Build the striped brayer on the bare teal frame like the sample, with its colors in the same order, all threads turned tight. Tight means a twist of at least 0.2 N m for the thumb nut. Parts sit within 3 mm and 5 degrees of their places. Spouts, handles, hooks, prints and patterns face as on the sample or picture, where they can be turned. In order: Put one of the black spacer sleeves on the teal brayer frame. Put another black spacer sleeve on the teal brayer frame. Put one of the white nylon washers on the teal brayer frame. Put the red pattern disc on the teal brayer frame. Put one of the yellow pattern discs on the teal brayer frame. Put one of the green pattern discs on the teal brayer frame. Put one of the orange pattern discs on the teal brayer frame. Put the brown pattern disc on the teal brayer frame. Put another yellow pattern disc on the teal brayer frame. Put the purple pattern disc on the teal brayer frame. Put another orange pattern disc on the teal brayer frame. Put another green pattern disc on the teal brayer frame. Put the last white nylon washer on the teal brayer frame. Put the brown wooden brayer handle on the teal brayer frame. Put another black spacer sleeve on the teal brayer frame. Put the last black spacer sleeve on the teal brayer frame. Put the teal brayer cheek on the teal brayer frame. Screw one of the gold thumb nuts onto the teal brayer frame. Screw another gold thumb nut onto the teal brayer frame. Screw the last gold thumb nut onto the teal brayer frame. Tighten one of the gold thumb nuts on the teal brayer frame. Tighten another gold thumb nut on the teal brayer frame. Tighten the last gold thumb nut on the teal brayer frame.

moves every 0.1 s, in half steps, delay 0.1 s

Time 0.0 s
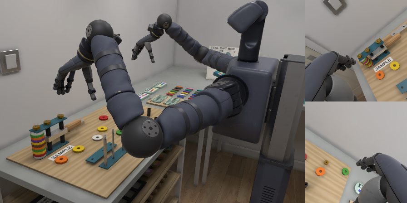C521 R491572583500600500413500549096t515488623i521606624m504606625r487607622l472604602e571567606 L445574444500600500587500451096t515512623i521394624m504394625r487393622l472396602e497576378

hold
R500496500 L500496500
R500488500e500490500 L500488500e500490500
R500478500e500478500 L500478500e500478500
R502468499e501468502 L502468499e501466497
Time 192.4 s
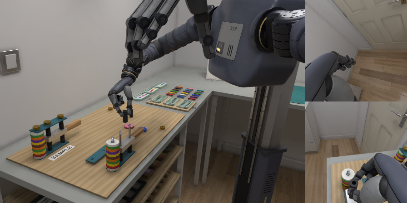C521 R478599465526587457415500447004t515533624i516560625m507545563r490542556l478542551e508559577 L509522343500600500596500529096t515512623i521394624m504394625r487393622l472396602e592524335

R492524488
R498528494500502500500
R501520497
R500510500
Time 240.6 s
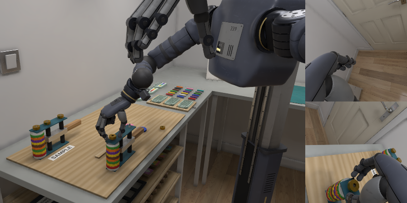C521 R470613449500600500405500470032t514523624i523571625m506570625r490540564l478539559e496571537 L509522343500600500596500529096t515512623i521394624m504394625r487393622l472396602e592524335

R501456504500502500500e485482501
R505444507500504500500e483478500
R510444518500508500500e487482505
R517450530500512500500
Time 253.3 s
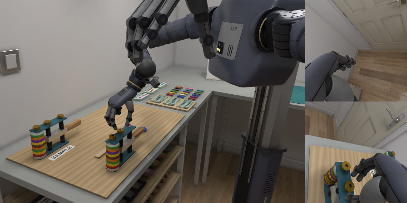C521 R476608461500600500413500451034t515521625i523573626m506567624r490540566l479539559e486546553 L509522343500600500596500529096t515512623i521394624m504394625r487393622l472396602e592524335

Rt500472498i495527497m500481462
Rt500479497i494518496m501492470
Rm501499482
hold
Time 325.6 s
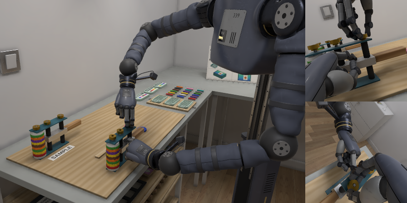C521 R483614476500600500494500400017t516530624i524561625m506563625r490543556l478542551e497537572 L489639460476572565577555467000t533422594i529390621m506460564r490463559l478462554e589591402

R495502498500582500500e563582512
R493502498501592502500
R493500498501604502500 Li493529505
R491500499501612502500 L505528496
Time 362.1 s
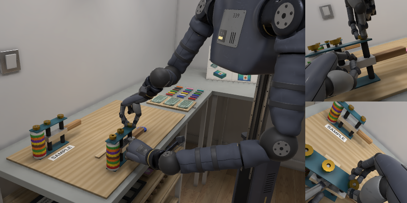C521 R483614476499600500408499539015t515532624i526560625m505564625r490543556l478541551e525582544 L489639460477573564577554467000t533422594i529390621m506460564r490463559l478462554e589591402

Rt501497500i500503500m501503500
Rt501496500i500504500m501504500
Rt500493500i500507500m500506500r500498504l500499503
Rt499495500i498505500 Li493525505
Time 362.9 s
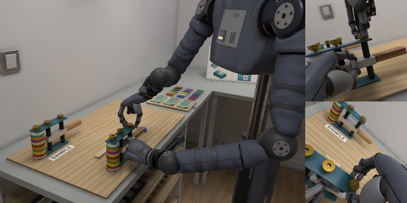C521 R483614476499600499408500539031t515524624i525569625m506571625r490541562l478539556e525582543 L489639460477573564577554467000t533422594i529390621m506460564r490463559l478462554e589591402

hold
Rt500501500r500500502
Rr500500502l501500502
hold
Rr500499501
R497500499 Li493525506
R496488499
R493476498501498497500
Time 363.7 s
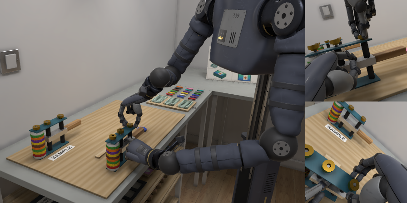C521 R483614476499600500408500539030t515525624i524569625m506570625r490540566l479539559e525582543 L489639460477573564577554467000t533422594i529390621m506460564r490463559l478462554e589591402

R488470483501494497500
R482470466500488500500
R474472445500480500500 L503526497
R469478437500476500500
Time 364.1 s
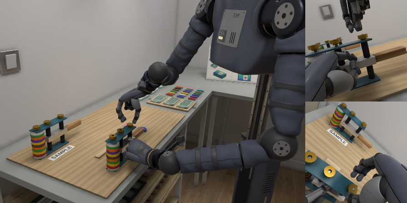C521 R482608473500600500406500535030t515525624i524569625m506570625r490540566l479539559e521581540 L489639460477573564577554467000t533422594i529390622m506460564r490463559l478462554e589591402

R472488444500480500500
R480500460500486500500
R488510479500492500500
R493516492500488500500 Li492525505
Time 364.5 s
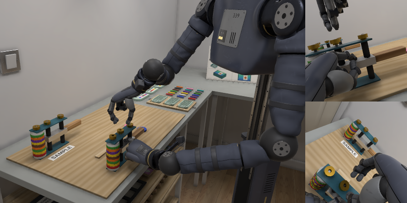C521 R476605461500600500402500521030t515525624i524569625m506570625r490540566l479539559e516579532 L489639460477573565577554467000t533422594i529390621m506460564r490463559l478462554e589591402

R495512498500454500500e484484550
R496506499499414498500e470464591
R497502503499394498500
R499502503499390498500
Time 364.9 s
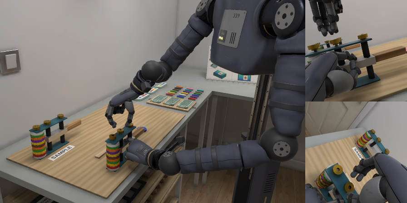C521 R476607460500600501400500498030t515525624i524569625m506570625r490540566l479539559e513576541 L489639460477573565577554467000t533422594i529389621m506460564r490463559l478462554e589591402

R498500501498388501500e462430585 Li493526504
R497500499497388499500
R496500499499394498500e448416544
R497500499497400499500e433400519
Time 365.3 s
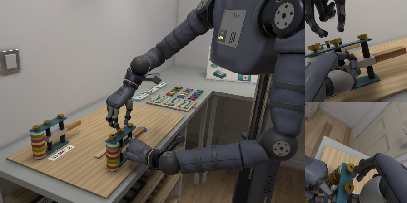C521 R476608460500600501440501420030t515525624i524569625m506570625r490540566l479539559e505562558 L489639461476573565577554467000t533422594i528390621m506460564r490463559l478462554e589591402

R496500501497406499500e428394500
R492500503499412498500e438410480 Li493526505
R492500501499414498500e458448464
R495500498499410498500
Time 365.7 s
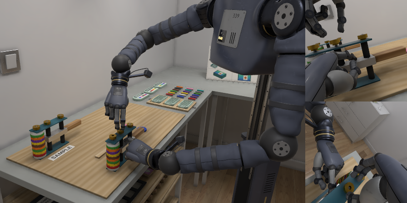C521 R476608461499600501505501400030t515525624i524569625m506570625r490540566l479539559e492543559 L489639461476573565577554467000t533422594i528390621m506460564r490463559l478462554e589591402

R499500498499406498500
R497500499499398498500
R497500499500392500500
R497502497500390500500e479490397
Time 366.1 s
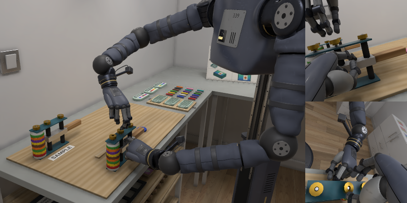C521 R476607461500600500559500420030t515525624i524569625m506570625r490540566l479539559e486542546 L489639461477573565577554467000t533422594i528390621m506460564r490463559l478462554e589591402

R497502497500390500500
R497500499502388499500
R498502501503388501500e495482402
R496502499503388501500 Li494526506
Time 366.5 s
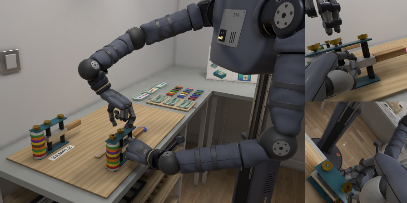C521 R476607460500600499600500497030t515525624i524569625m506570625r490540566l479539559e483540525 L489639461477573565577554467000t533422594i529390621m506460564r490463559l478462554e589590402

R496502499501388502500
R496502499501388502500e502476444
R496502501503392501500
R496500501503426501500
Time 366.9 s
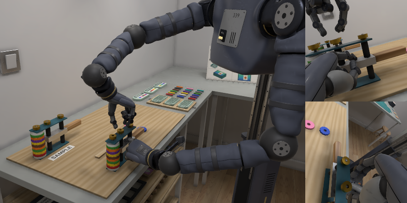C521 R476607460500600499571500571030t515525624i524569625m506570625r490540566l479539559e483535510 L489639460477573565577554467000t533422594i529390621m506460564r490463559l478462554e589591402

hold
R496504501500494500500 Li492527505
hold
hold
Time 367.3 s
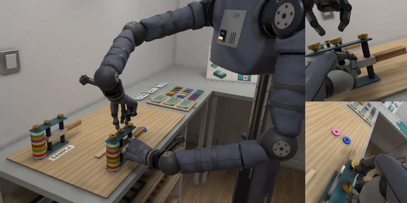C521 R476607460500600500543500590030t515525624i524569625m506570625r490540566l479539559e483533507 L489639460477573565577554467000t533422594i529390621m506460564r490463559l478462554e589591402

R496514499
R493524498
R494530500
R494526500
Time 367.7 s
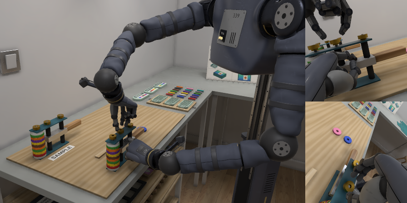C521 R476610460500600500544500590030t515525624i524569625m506570625r490540566l479539559e483535506 L489639460476573565577554467000t533422594i529390621m506460564r490463559l478462554e589591402

R496516499
hold
hold
hold
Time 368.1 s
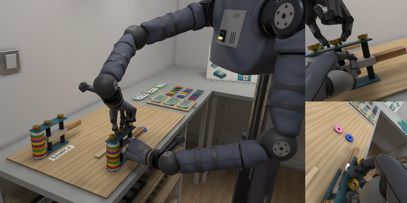C521 R475613460500600500544500590030t515525624i524569625m506570625r490540566l479539559e484536505 L489639460476573565577555467000t533422594i529390621m506460564r490463559l478462554e589591402

Rt500504500i500496500m500495500
R498502501
Rt500504500i500496500m500495500
Rt500503500i500496500m500495500
Rt500499500i500496500m500495500
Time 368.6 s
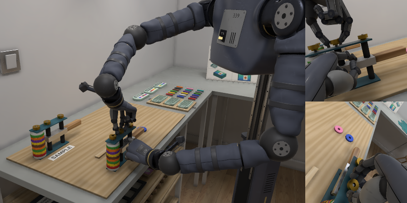C521 R475613460500600500544500590022t515528624i524565625m506565625r490540566l479539559e484536505 L489639460476573565577555467000t533422594i529390621m506460564r490463559l478462554e589591402

Ri500495500m500501500
Rt500504499i499499500m500498499
R496502499t501511498i499498499m500496498r500501498l500500498
Ri499496498m500494498r500500497
Rr500500497l501500497
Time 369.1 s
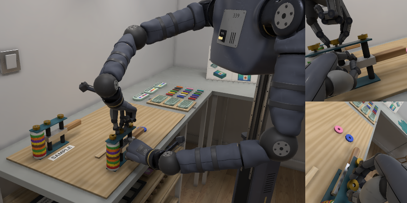C521 R475613460500600500544500590019t515529624i524563625m506563625r490540565l479539558e484536506 L489639460476573565577555467000t533422594i529390621m506460564r490463559l478462554e589591402

Rt500509498i499495499m500494498r500500497
R498502501500502500500r500500497l501501498
R497502499500512500500r500500497l500500498
R497502499500526500500 Li493526504
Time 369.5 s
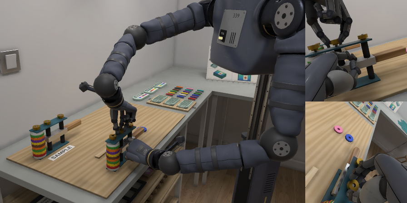C521 R476613461500600500545500589019t515529624i524562625m506563625r490540561l479540555e484536506 L489639460476573565577555467000t533422594i529390621m506460564r490463559l478462554e589591402

R496502499500550500500r500500497l500500498
R497502499499578498500e500512523
R497502499499598498500r500501498l500501498
R497502499500604500500 Li493526505
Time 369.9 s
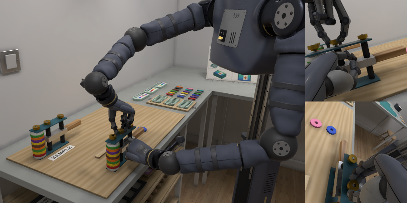C521 R475613461500600500579500561018t515529624i524562625m507563626r491540558l479540553e484539508 L489639461477573565577554467000t533422594i529390621m506460564r490463559l478462554e589591402

R497502499498606501500e494516574 Li493527505
R497502499498606501500r499501499l500501499
R497502499499606498500
R496502499499604498500t501511497m499493497l500501499e509512599
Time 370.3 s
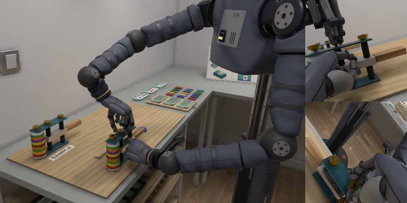C521 R476613461499600500599501488018t515529624i524562625m507563626r490541557l478541552e484542523 L489639461476573565577554467000t533422594i529391621m506460564r490463559l478462554e589591402

R496502499500604500500t501509498m499494498r500501499
R496502499500606500500t501510497
R496502499498602501500t501511497i499495498m500493497r500501499
R496502499498596501500t502513496i499494498m500492497e520492576
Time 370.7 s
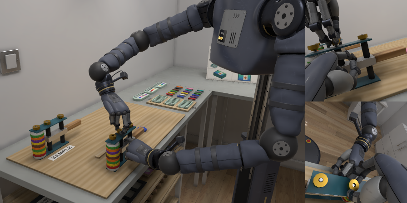C521 R476613461500600501563501423018t515530624i524562625m506563626r490542556l478542551e487545543 L489639461476573565577554467000t533422594i529390621m506460564r490463559l478462554e589591402

R495502498500590500500
R497502497500584500500r500501500e524506549 Li493527506
R497502499498582501500e540542541
R497500497498584501500t500509498i500496499m500494498e559576530 Li493527506
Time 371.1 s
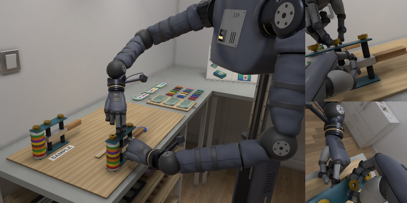C521 R476613461500600501505501400018t516530624i524562625m506563625r490543556l478542551e492544557 L489639460477573565577554467000t533422594i529390621m506460564r490463559l478462554e588590402

R497500497500588500500e577602509
R496500499500594500500t501511497i499496499m500493497e581602489
R496502499500600500500t502513497i499496499 Li493526505
R496502499500606500500t502514496i499495498m499492496
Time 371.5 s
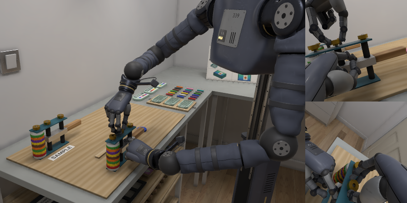C521 R476613461500600500443500418018t515529624i524562625m507563626r490543556l478542551e506562559 L489639460476573565577555467000t533422594i529390622m506460564r490463559l478462554e589591402

R496500499500608500500
R496500499503608501500
R496500499503606501500m500492497
R496500499502600499500t501513497i499495499e529538396
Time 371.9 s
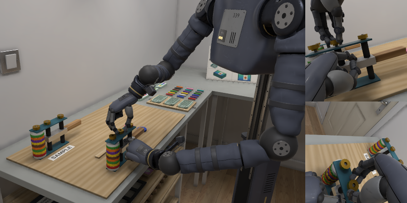C521 R476613461500600499402500482018t515530624i524562625m506563625r490543556l478542551e518578546 L489639460476573565577555467000t533422594i529390622m506460564r490463559l478462554e589590402

R496500499502582499500t500509497i499497499m500494498
R496500499503558501500e502506440
R496500501501530502500
R496500501500510500500 Li493526504
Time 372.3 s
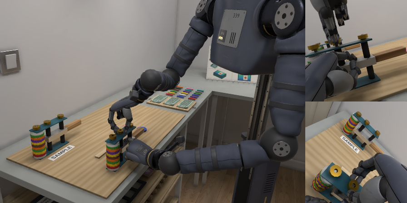C521 R475613460500600500406500534018t515529624i524562625m506563625r490543556l478542551e522583528 L489639460477573565577555467000t533422594i529390622m506460564r490463559l478462554e589591402

hold
hold
R498500501502496499500t501507499i500498500m500496499
R498500501500492500500t500502500i500499500m500499500
